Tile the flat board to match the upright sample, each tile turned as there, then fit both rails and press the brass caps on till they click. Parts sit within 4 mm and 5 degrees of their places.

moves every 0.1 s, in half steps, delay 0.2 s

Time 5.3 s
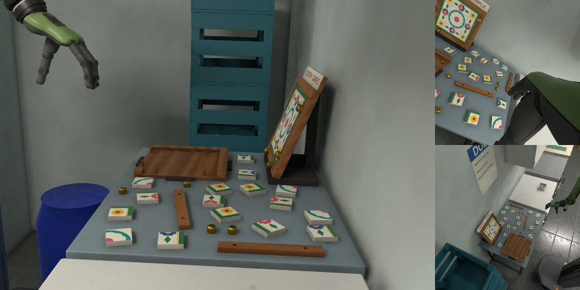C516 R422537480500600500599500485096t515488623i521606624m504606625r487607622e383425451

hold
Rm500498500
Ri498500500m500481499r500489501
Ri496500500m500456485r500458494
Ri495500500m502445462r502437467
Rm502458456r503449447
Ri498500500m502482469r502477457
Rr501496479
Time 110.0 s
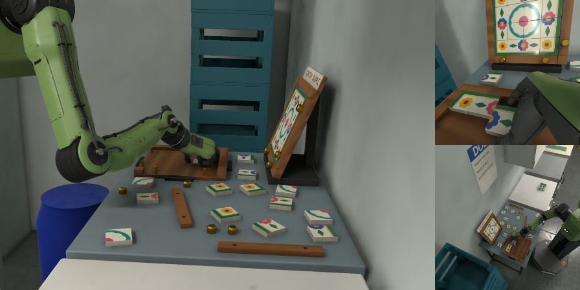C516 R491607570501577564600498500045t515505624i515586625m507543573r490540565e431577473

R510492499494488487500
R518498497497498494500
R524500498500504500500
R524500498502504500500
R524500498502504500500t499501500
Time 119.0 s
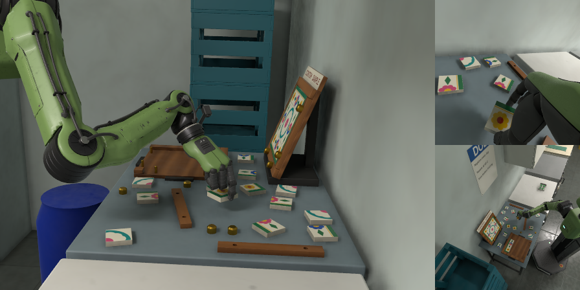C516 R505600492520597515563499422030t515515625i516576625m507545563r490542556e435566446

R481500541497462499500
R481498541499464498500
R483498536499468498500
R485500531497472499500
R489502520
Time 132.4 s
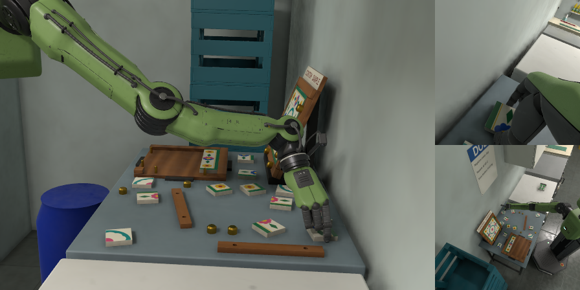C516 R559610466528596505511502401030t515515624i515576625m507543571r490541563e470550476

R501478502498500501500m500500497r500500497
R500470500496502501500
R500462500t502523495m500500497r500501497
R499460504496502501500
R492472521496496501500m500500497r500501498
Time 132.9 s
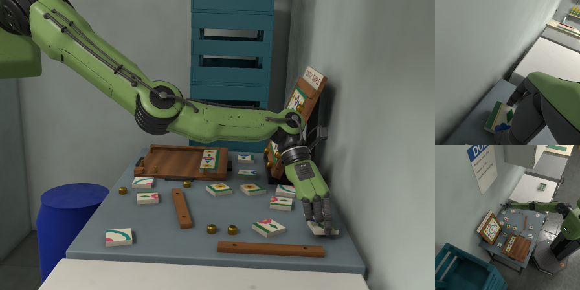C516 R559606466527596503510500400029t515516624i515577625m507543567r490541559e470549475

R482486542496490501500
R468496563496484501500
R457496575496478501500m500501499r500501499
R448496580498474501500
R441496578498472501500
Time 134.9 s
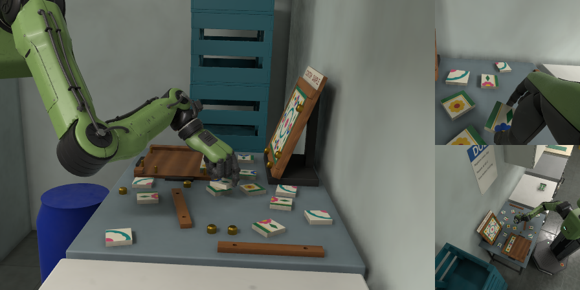C516 R507600508521596520578496437030t515516624i515577625m507544563r490543556e440564450

B500500507
R500500500500500500500 B500500518
R501500502 B500500534
B500500547
B500500558
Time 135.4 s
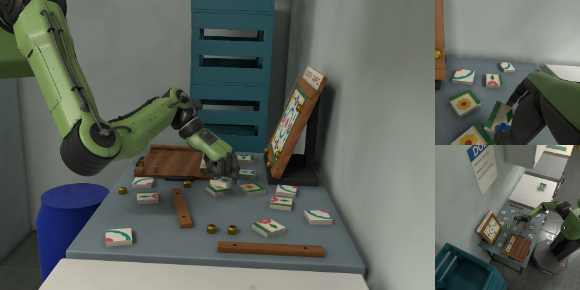C516 R506600513520596520580496440030t515516624i515577625m507544563r490543556e441564452

R499498502 B500500567
R498498502 B500500575
R498500502500498500500 B500500580
R500500502 B500500581
B500500580
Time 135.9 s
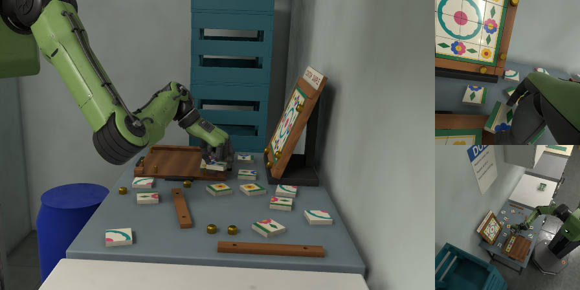C516 R502600546515596524591497459030t515516624i515577625m507544563r490543556e452564470

B500500576
B500500570
B500500562
B500500552
B500500540
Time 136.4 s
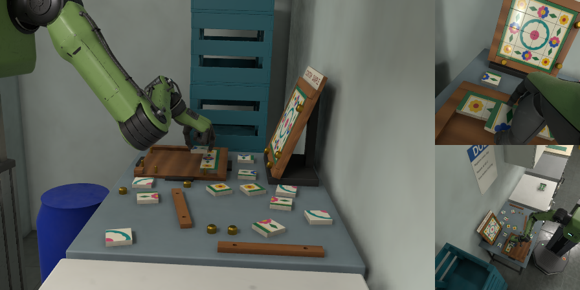C516 R487600583508596527599496486030t515516624i515577625m507544563r490543556e459564497

R499500498 B500500526
B500500512
R501500496500502500500
hold
hold
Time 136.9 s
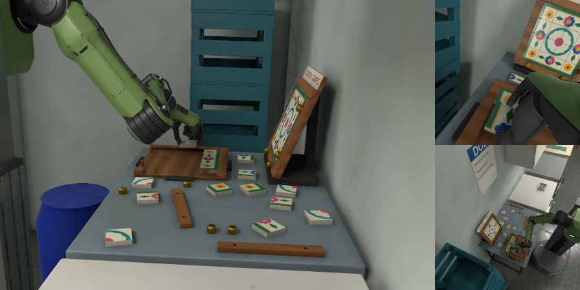C516 R479600595505596528600496496030t515516624i515577625m507544563r490543556e460564509

hold
R499518504501498503500
R498536506503496505500
R497540503500498506500
R499528504
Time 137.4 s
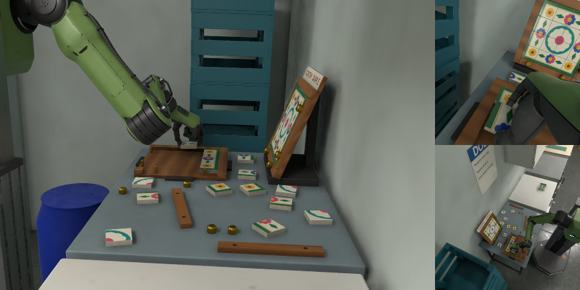C516 R479602595504596528600498496030t515516624i515577625m507544563r490543556e460564509

R499514508501500503500
R498506512
R499500508500500500500
hold
R499498504500500500500
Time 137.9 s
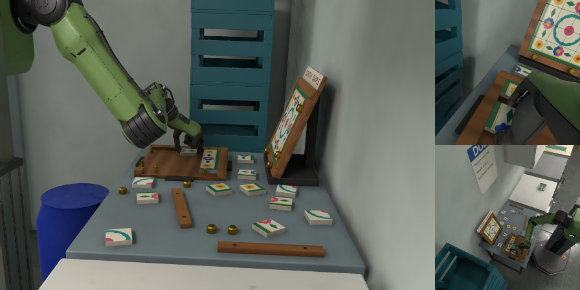C516 R479607597500596529600501497030t515516624i515577625m507544563r490543556e457567509

hold
Rt502517497i502483497m500501500
Rt501506499i501494499m500501500
Rt500499500i500501500m500499500
Rt500498500i500502500m500499500
R499500502t500497500i500503500
Rt501496500i501503500
Rt501494500i500506500m500500505r500498504
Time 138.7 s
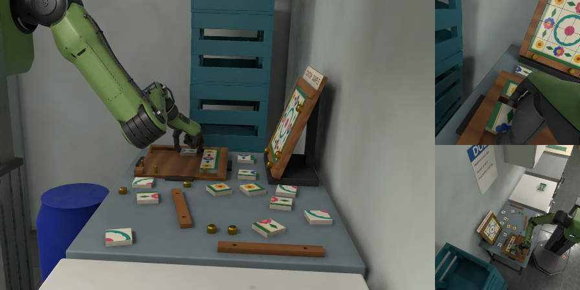C516 R479607598500596529600501497033t514514624i515579625m507544563r490543556e456567510

R501500498t501496500m500499507r500497506
Ri500503500m500500508r500497507
Rm500500506r500499506
R500498500
R499492497499496497500m500500502r500501503
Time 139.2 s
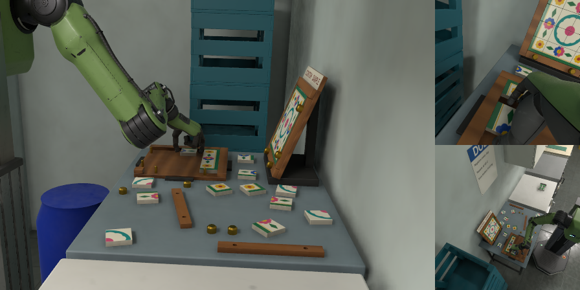C516 R479607598500596529600501497041t515508624i515585625m507543570r490540561e456567510

R496484494499494496500
R492480493499492496500
R483482494499490497500
R462488494499486502500
R439492493500484506500
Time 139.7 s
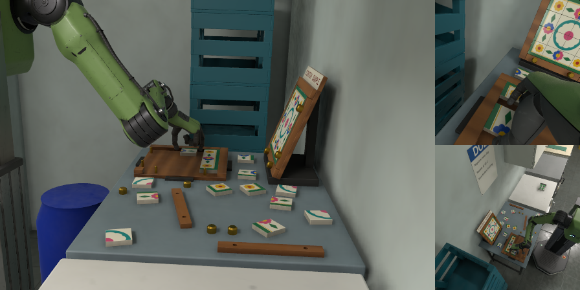C516 R478605597501596528600499500041t515508624i515585625m507543574r490540566e458566509

R430496490501482509500m500500501
R434500491501482509500
R449508494499486508500
R467514498
R483516501499496504500
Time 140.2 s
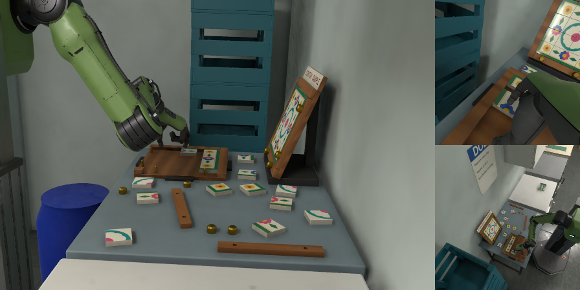C516 R465603594494596528599502514041t515508624i515585625m507543574r490540566e454568504

R496516501499498502500
R506512500
R515508499501502498500
R523504499501504496500
R525500500501504496500
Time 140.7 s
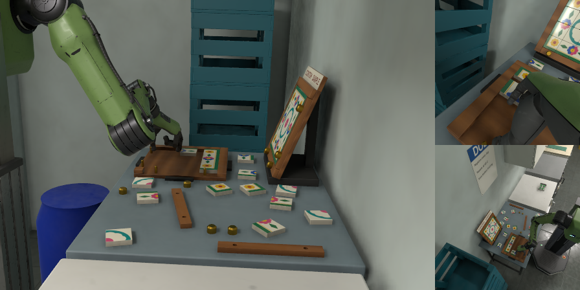C516 R461606594490596527598506518041t515508624i515585625m507543574r490540566e451570503

R523500501499504496500
R519500500
R513500500501502498500
R509500499501502498500
hold
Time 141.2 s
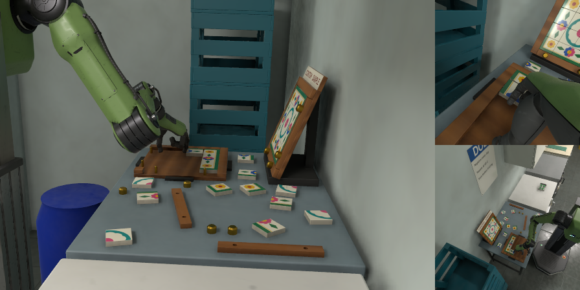C516 R466607594493596527599503515041t515508624i515585625m507543574r490540566e454568503

hold
R494496500500500500500i499503500
R485490499499498502500i499504500
R485482501
R489478501500500500500i500501500
